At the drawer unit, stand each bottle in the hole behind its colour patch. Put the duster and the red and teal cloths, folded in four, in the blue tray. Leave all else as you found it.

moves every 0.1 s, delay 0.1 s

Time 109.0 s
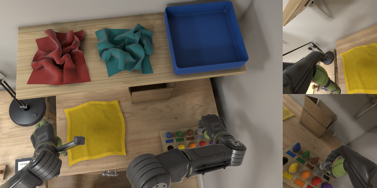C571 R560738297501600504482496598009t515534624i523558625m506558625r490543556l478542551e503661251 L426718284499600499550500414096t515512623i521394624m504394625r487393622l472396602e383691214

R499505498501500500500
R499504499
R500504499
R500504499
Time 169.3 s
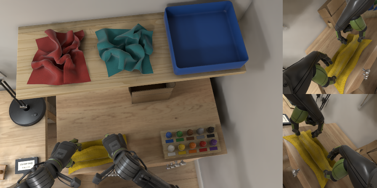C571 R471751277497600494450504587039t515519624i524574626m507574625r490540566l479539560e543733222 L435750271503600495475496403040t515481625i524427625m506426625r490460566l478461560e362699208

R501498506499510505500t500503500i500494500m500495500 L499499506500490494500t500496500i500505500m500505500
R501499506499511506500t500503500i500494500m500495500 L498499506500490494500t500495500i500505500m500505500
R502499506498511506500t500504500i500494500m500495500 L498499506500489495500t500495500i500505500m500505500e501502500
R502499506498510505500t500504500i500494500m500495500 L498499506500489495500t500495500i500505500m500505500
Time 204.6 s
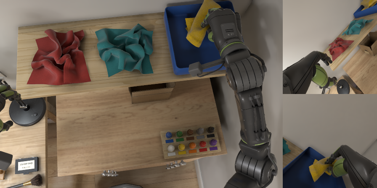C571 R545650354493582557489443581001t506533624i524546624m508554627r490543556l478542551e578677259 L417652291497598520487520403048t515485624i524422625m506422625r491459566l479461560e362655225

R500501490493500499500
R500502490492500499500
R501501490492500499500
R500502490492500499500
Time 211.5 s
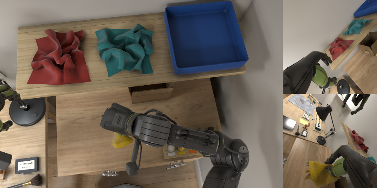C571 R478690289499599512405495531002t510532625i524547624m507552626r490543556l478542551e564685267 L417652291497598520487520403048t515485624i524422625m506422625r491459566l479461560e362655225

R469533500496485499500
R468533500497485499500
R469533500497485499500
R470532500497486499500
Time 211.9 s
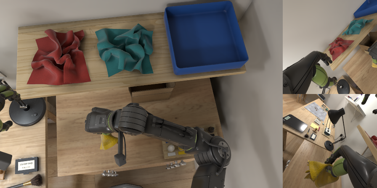C571 R464705289498600506400498510003t511532625i524547625m507552626r490543556l478542551e554693269 L417652291497598520487520403048t515485624i524422625m506422625r491459566l479461560e362655225

R473530500497487499500
R478524500498489499500
R482519500498491499500
R489512500499494500500
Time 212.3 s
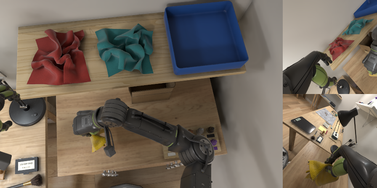C571 R453718289500600501400500491003t512531625i524547625m507551626r490543556l478542551e543698270 L416652291497598520487520403048t515485624i524422625m506422625r491459566l479461560e362655225

R493507499500497500500
R497502499500499500500
hold
hold
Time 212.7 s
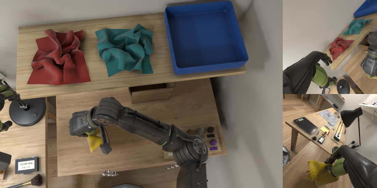C571 R450721289500600500401500487003t512531625i524547625m507551626r490543556l478542551e538699270 L417652291498598520487520403048t515485624i524422625m506422625r491459566l479461560e362655225

hold
hold
hold
R502499499
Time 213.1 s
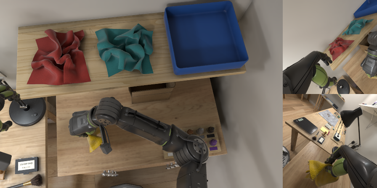C571 R450721289500600500401500487003t512531625i524547625m507551626r490543556l478542551e538699270 L417652291498598520487520403048t515485624i524422625m506422625r491459566l479461560e362655225

R503499499
hold
hold
R501499500
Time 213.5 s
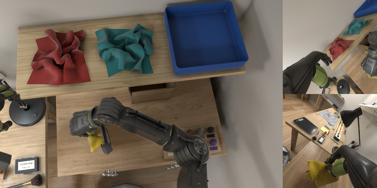C571 R451721289500600500401500487003t512531625i524547625m507551626r490543556l478542551e539699270 L417652291498598520487520403048t515485624i524422625m506422625r491459566l479461560e362655225

hold
hold
hold
hold
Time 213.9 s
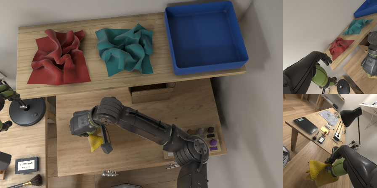C571 R451721290500600500401500487003t512531625i524547625m507551626r490543556l478542551e539699270 L416652291498598520487520403048t515485624i524422625m506422625r491459566l479461560e362655225

hold
hold
hold
hold
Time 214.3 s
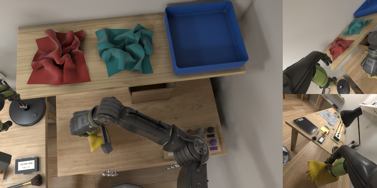C571 R451721290500600500401500487003t512531625i524547625m507551626r490543556l478542551e539699270 L417652291498598520487520403048t515485624i524422625m506422625r491459566l479461560e362655225

hold
hold
hold
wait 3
R501501499
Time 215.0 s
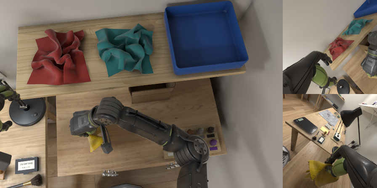C571 R451721290500600500401500487003t512531625i524547625m507551626r490543556l478542551e539699270 L417652291498598520487520403048t515485624i524422625m506422625r491459566l479461560e362655225

R501504499
R501507499
R501510499
R501513499
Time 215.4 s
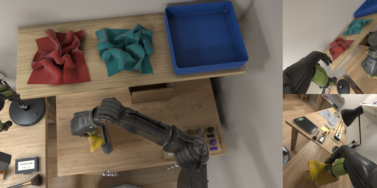C571 R451723290500600500401500487003t512531625i524547625m507551626r490543556l478542551e539700269 L417652291498598520487520403048t515485624i524422625m506422625r491459566l479461560e362655225

R500515499
R500515499
R501515498
R501513499
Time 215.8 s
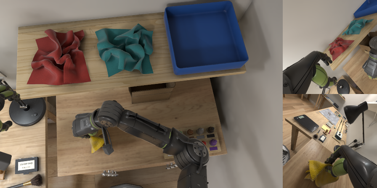C571 R451730290500600500401500487003t512531625i524547625m507551626r490543556l478542551e540703268 L417652291498598520487520403048t515485624i524422625m506422625r491459566l479461560e362655225

R501510499
R501506499
R501504499
hold
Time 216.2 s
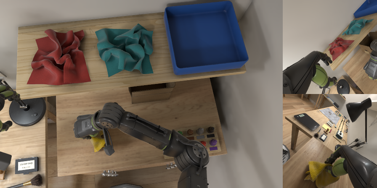C571 R451734290500600500401500487003t512531625i524547625m507551626r490543556l478542551e540706266 L417652291498598520487520403048t515485624i524422625m506422625r491459566l479461560e362655225

hold
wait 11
R502499499
R503500499
R505501500
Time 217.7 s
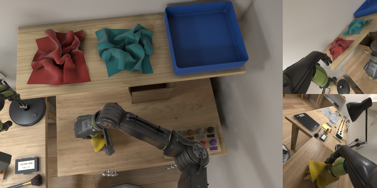C571 R451735290500600500401500487003t512531625i524547625m507551626r490543556l478542551e540706266 L416652291498598520487520403048t515485624i524422625m506422625r491459566l479461560e362655225

R507502500
R509503500
R511505500
R510506500
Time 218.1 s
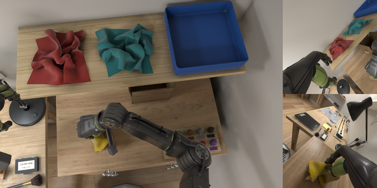C571 R453736290500600500401500487003t512531625i524547625m507551626r490543556l478542551e543707265 L417652291498598520487520403048t515485624i524422625m506422625r491459566l479461560e362655225

R507507500
R505507500
R504506500
R503503500
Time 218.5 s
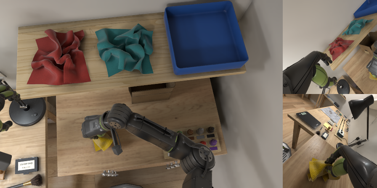C571 R457739290500600500401500487003t512531625i524547625m507551626r490543556l478542551e545708264 L417652291498598520487520403048t515485624i524422625m506422625r491459566l479461560e362655225

R502502499
hold
hold
hold
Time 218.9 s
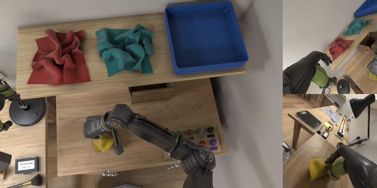C571 R457741290500600500401500487003t512531625i524547625m507551626r490543556l478542551e546709263 L417652291498598520487520403048t515485624i524422625m506422625r491459566l479461560e362655225

hold
R502500500
R503501500
R505502500
R506504499
R508506499
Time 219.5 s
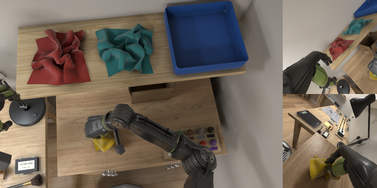C571 R459742291500600500401500487003t512531625i524547625m507551626r490543556l478542551e547709263 L417652291498598520487520403048t515485624i524422625m506422625r491459566l479461560e362655225

R510507500
R511507501
R510508501
R510509500
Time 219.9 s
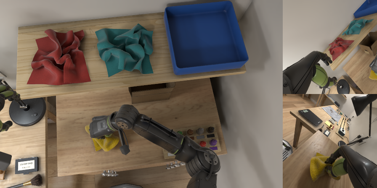C571 R463745291500600500401500487003t512531625i524547625m507551626r490543556l478542551e550710261 L417652291498598520487520403048t515485624i524422625m506422625r491459566l479461560e362655225

R510509500
R509508500
R508507500
R507507500
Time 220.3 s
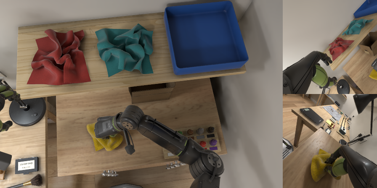C571 R466749292500600500401500487003t512531625i524547625m507551626r490543556l478542551e553711259 L417652291498598520487520403048t515485624i524422625m506422625r491459566l479461560e362655225

R506505500
R504503500
R503502499
hold
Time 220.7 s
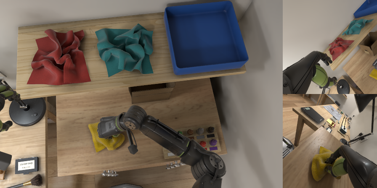C571 R469752292500600500401500487003t512531625i524547625m507551626r490543556l478542551e555712258 L417652291498598520487520403048t515485624i524422625m506422625r491459566l479461560e362655225

hold
R500499499
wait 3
Rt506532487i496489495m498487492r500500501 L501500497500501500500t500497500i500502500m500501500
Rt504515495i500506501m500501497r500499504l501498503 L502502496499503500500t501489499i499505499m500505499r500500498l500500498
Rt502495499i500522502m499514500r500498508l501498506 L504504495498504501500t501496500i500502500m500502500r499500500l500500499
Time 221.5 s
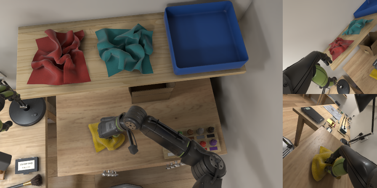C571 R469752292500600500401500487003t513531625i525547625m508551626r490543556l478542551e555712258 L417652291498598520486520403047t515484624i524422625m506422625r491459566l479461560e362655225

Rt501486499i497525500m499519499r500499505l501498507 L505506493498505501500t501488498i500506499m500506499r500500498l500500498
Rt501483500i498519499m498521500 L506508491498507501500t500504501i500499501m500500501r500500501l500500501
Rt500489500i498511499m498517499r500500502l500499502 L506510489497509501500
Rt500497500i499504500m497512499l500500502 L508511488496510501500t499507501
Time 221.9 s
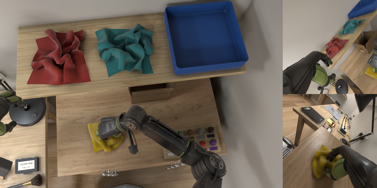C571 R469752292500600500401500487035t515521624i524572626m507571625r490541563l479539558e555712258 L419655288498598518479517404033t516475623i524427625m506427625r490460564l479461558e361657224

Rm500502500r500500502l500500501 L508511489497510501500m500499500
Rt500501500i500499500m501496501r500500502 L508512489497510501500
L507513490496510501500
Rr500499501 L507515492496510501500
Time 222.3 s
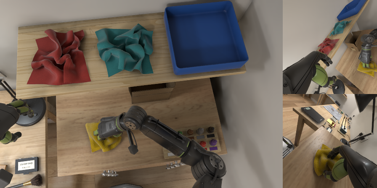C571 R469752292500600500401500487044t515518624i523576626m506579625r490541565l479539560e555712258 L422661283499599513464512407042t515482624i523424626m506425625r490460566l479461559e360660224

L507516493497510501500
Rm500499500 L506517494498510501500
L505518495498510500500
L505520496498511500500
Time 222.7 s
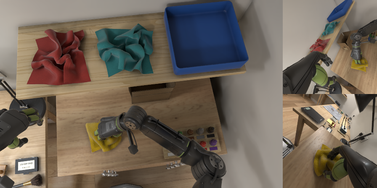C571 R469752292500600500401500487042t515518624i523575626m506576625r490540566l479539559e555712258 L424668280499600508450507413042t515482624i523424626m506425625r490460566l479461559e359664223

L505521497499511500500
L505521498499511500500
L504522499498510501500
L504522500498510501500
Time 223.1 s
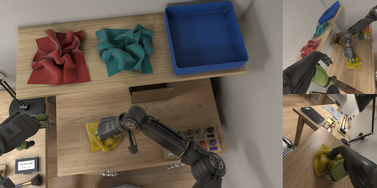C571 R469752292500600500401500487042t515518624i523575626m506575625r490540566l479539559e555712258 L427677279500600506437505423042t515482624i523424626m506425625r490460566l479461559e358671222

L505522499499510500500
R501497499 L505522499499510500500
R500495499 L504522499499511501500
R500492500 L504522499498511500500
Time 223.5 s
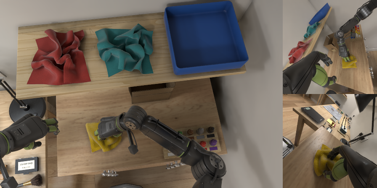C571 R469752292500600500401500487042t515518624i523575626m506575625r490540566l479539559e555712258 L428688279500600503426502433042t515482624i523424626m506425625r490460566l479461559e359677222

R500489500 L504523499498510500500
R500487501 L504524499499510500500
R499485501500499500500 L505525500499510500500e503511500
R498486503500498500500 L504526500499509501500e502511499
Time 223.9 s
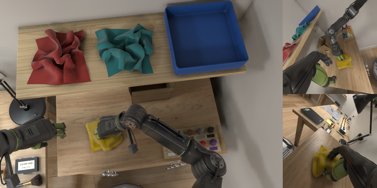C571 R469748292500600500401500487042t515518624i523575626m506575625r490540566l479539559e555710259 L430698279500600501416501446042t515482624i523424626m506425625r490460566l479461559e360683221

R497489505500497500500 L504527500500508501500e503513499
R497492508500495500500 L504529499500507500500e503515498
R496494510500495500500 L503529500500507500500e502513497
R496495509500495500500 L503529500500506500500e503514497
